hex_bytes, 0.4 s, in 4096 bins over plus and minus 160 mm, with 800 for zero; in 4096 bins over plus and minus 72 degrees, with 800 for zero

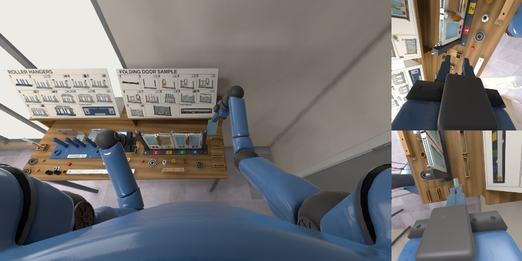R 112 685 506, -35 94 0, -1 0 100, 3. L -324 663 335, 0 92 39, 1 39 -92, 30. Base. Head 0 58. Camera 956, 0 85 53, 100 0 0

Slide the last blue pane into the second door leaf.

C647246A47ED8087FCFFF800800800800800800ADB800800800800800
